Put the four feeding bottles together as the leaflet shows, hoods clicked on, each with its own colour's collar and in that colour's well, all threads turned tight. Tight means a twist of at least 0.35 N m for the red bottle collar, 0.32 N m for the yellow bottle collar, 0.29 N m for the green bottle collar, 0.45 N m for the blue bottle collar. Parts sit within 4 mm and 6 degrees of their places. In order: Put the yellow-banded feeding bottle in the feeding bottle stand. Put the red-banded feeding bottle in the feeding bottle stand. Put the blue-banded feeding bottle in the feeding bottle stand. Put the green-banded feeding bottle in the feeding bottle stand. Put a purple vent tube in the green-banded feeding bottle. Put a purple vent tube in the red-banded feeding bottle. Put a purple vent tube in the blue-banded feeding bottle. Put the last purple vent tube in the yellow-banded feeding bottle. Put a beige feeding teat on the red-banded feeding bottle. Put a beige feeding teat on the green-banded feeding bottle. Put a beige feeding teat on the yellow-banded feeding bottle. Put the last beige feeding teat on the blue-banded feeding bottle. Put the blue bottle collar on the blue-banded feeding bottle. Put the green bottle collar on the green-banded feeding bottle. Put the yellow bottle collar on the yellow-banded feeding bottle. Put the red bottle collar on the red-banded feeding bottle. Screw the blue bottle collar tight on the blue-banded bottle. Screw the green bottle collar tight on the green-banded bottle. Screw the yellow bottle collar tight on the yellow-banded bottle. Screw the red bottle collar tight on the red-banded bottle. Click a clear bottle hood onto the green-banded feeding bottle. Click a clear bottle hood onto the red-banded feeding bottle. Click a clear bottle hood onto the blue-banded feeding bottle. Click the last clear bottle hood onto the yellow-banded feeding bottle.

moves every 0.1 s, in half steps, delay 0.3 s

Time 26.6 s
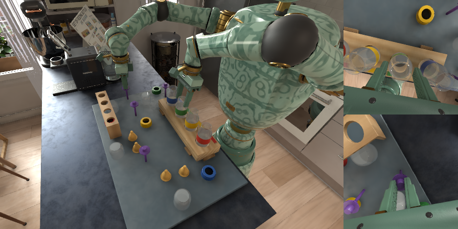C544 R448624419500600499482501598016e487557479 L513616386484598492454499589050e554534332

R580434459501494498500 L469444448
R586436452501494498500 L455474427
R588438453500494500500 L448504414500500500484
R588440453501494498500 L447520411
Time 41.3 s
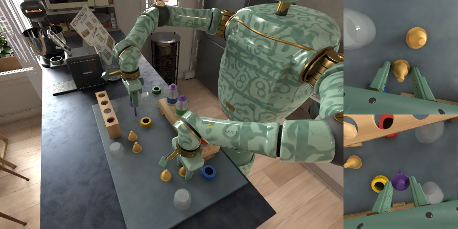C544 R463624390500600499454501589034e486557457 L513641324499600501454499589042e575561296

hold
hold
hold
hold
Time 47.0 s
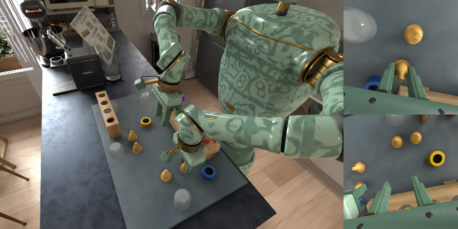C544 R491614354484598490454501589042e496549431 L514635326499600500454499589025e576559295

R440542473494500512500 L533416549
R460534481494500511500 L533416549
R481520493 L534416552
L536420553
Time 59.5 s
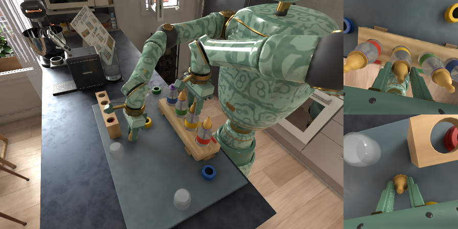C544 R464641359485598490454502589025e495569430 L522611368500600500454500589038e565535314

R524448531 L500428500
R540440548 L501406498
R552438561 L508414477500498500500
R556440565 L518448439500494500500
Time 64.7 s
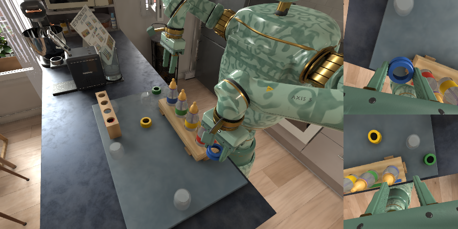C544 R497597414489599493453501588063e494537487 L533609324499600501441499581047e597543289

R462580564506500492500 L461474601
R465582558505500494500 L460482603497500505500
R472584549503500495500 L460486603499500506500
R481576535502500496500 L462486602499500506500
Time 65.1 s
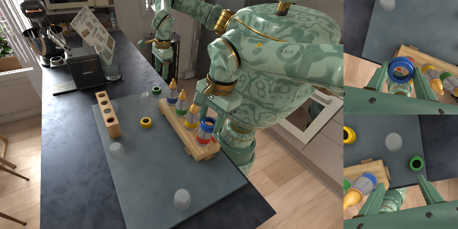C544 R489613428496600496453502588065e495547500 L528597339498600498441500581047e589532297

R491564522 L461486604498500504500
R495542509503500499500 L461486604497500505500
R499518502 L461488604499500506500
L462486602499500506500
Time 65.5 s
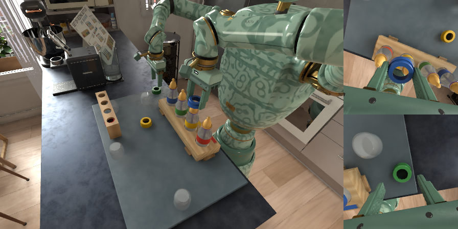C544 R483629437500600499453501588065e496556506 L520594361495600497441500581047e575526310

R502498501 L461486601499500506500
L460492603497500505500
L460502603497500505500
L467524589499502506500
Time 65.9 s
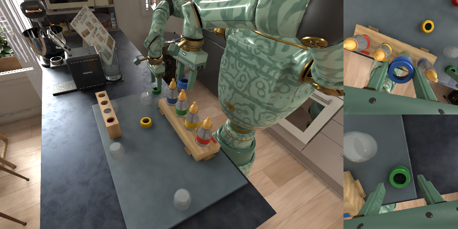C544 R483633437500600500453501588065e495558505 L512591382493600495441500581047e563522329

L475556566
L484570539e464554526
L494566515501500503500e471550503
L499546502e486530493
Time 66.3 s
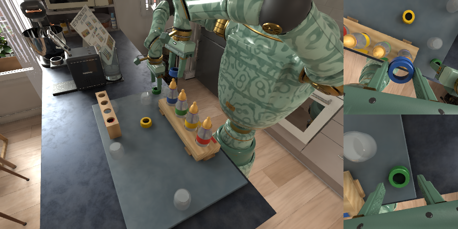C544 R483633437500600499453501588065e495558505 L505594402490599493441500581047e555524348

L501520498e493514496
Le498504499
hold
hold
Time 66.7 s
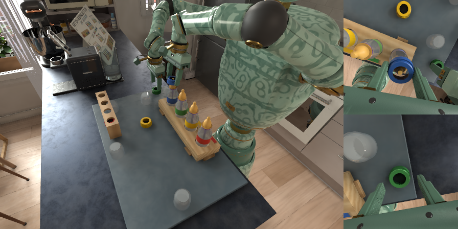C544 R483633437500600499453501588065e495558505 L503606405489599493441499581047e549533351

R501520498497500501500 L505512498499500497500
R500538496 L508524497
R502542496 L505528498
R501530498 L501520498
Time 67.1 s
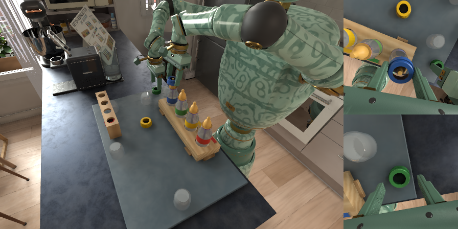C544 R483633437500600499453501588065e495558505 L503606405489599493441499581047e549533351

R502518501 L501510498
R502508501500500500471 L498504499501500498500
L498502499507500490500
L500506500514500482500
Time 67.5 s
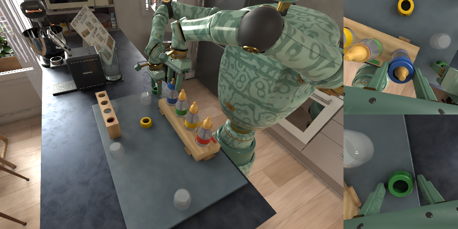C544 R482641436500600498454501589065e494562504 L504611405490599493441500581047e548536351

L501508498513500484500
L503508499507500490500
L502504501
hold
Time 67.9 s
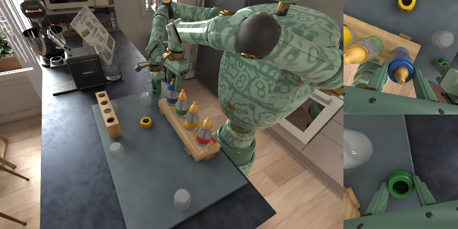C544 R483642437500600498454502589048e494562504 L504612405498600499441500581047e547539350

hold
hold
L502500501500500500513
hold
hold
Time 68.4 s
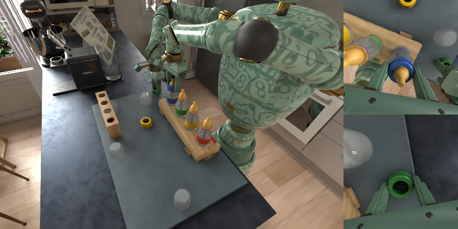C544 R483642437500600498454502589048e494562504 L504613405501600501441500581047e546541349

hold
R501484498 L500486500
R500456500 L500462500
R500426500 L504436493
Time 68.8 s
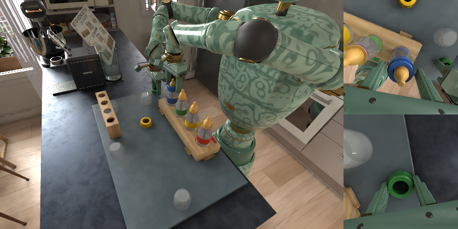C544 R483642437500600498454502589048e494562504 L504613405501600500441500581060e546541349

R502402501 L510418481
R504390493 L520422458500502500500
R508388484500500500500e508450497 L533444434500506500500
R520398465499500502500e501446480 L541470413500508500500
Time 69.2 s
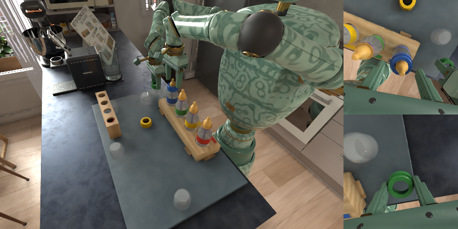C544 R482631437500600498453502588048e495559505 L504604404500600500441500581060e548537348

R534412443501502503500 L544488403500508500500
R546430425500502504500 L545498402500506500500
R552446414497500505500 L545502402499506497500
R554454411495500504500 L546504404499508497500
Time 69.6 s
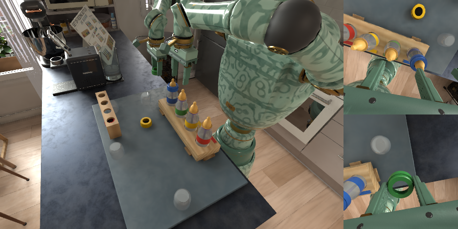C544 R485610432499600497454502589048e497549505 L510594390499600501445499583060e555529336

R554456409495500504500 L546504404498508499500
R555458407497500505500 L546504404500508500500
R557460408496500507500 L545502406498506499500
R558468406495500506500 L538502418499506497500
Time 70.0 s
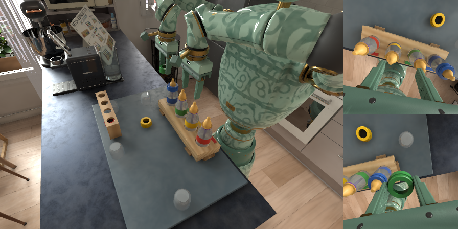C544 R496598415495600496454501589048e493540490 L519594370499600501449499586060e566529318

R557480408495500506500 L529502441
R547514423 L519502463498504499500
R530558448496500503500
R516578474 L502500496
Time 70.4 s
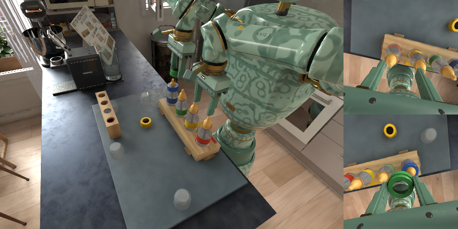C544 R507591395490599495454500589048e493533470 L527594352499600501453499588060e579532303

R505572494
R502548501
R500522500
hold
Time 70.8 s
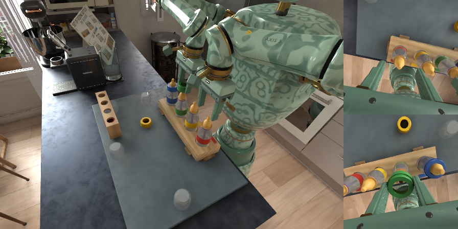C544 R513602386489599493455501589048e492537455 L529595348499600500454500589060e583533300

hold
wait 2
R501510503
R503520504502498501500
R501522503
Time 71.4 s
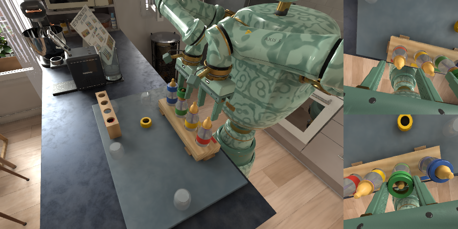C544 R513606386489599493454501589048e491540454 L529595348499600500454500589060e583533300

R502518501
R500512500
R496504498
R496502498506500489500
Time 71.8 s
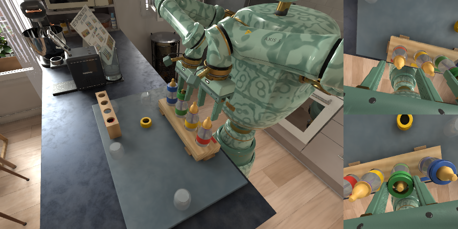C544 R513609386489599493454501589048e491542454 L529595348499600500454500589060e583533300

R500504500510502481500
R502508501509502482500
R502508501505500491500
R501504503
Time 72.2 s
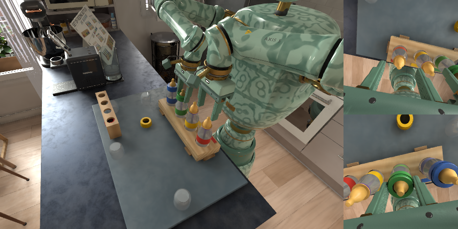C544 R513611386491599495454500589048e490543453 L529595348499600500454500589060e583533300

hold
hold
R500500500
R500500500500500500513
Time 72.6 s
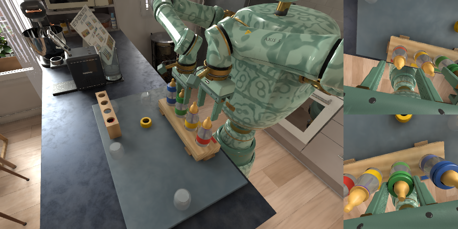C544 R513613386500600499454501589048e490545453 L529595348499600500454500589060e583533300

hold
hold
hold
R502494501
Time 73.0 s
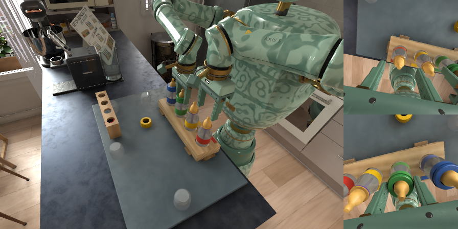C544 R513613386500600499454501589061e490545453 L529595348499600500454500589060e583533300

R502470501
R501442503 L498500504
R494418511 L483502511
R484410526 L464508522
R466430557 L442526533
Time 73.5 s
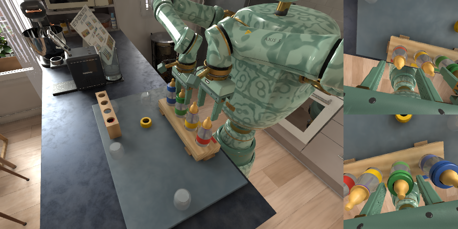C544 R513611386500600499454501589061e490544453 L529595348499600500454500589060e583533300

R451460581501500498500 L429542542500500500504
R444488595 L424550546
R442500598 L422554545
R445508597 L425554544
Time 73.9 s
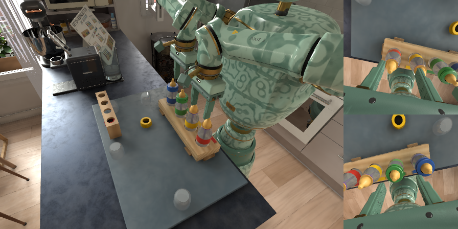C544 R509594392499600499454501589061e492535462 L522597352500600500454500589060e575534304

R447508592 L425554544
R457508574 L425554544
R469506554 L423554543
R484504530 L423554543
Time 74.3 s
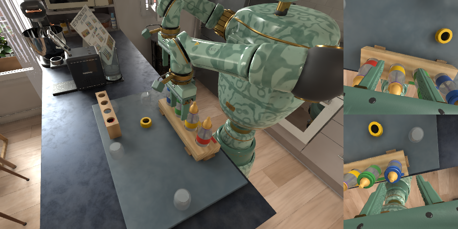C544 R497593411500600498454501589061e493537483 L506608362500600500454500589064e560542315

L426554542
L429554540
L435554538
L451546529
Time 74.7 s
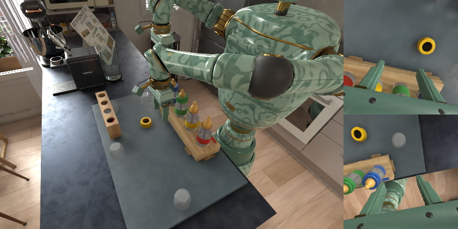C544 R491595423500600499454501589061e495540495 L490619371501600500454500589064e549553330

L470536518
L485520508
hold
hold
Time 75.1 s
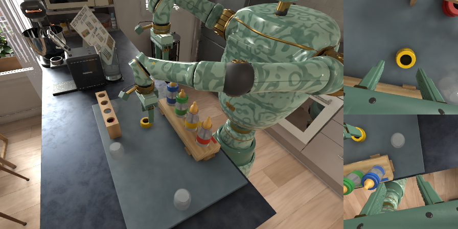C544 R490595423500600499454501589061e495539495 L477630378501600501454500589064e542565348

L500500500499500502500
hold
L502502501
L502520501
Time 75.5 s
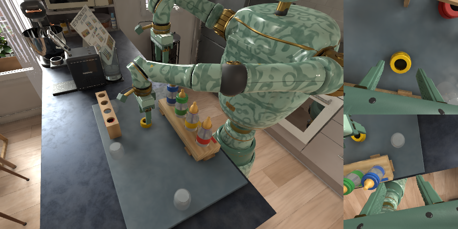C544 R490595423500600499454501589061e495539495 L475633379500600501454499589064e541568352

L502540501
L502542501
L502532501
L502518501
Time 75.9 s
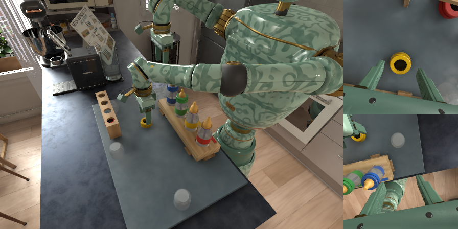C544 R491595423500600499454501589061e495539495 L475635379499600500454499589064e541569352

L502508501
hold
L500500500
L501500498500500500471
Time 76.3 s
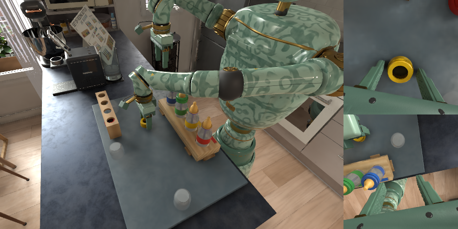C544 R490595423500600499454501589061e495539495 L475642380500600501454499589064e542573353

hold
hold
hold
hold
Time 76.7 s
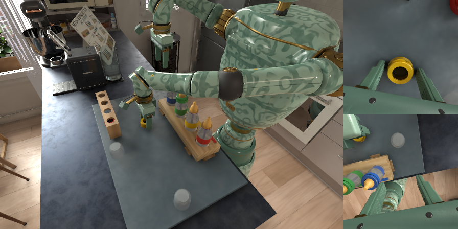C544 R490595423500600499454501589061e495539495 L475642380499600500454499589048e542573354

hold
L510472498499500502500
R496500498499500502500 L522444496
R482500482495500509500 L541422490500500504500
R464506465491500518500 L558416488
R445520449487500525500 L572412483498500504500e534410418
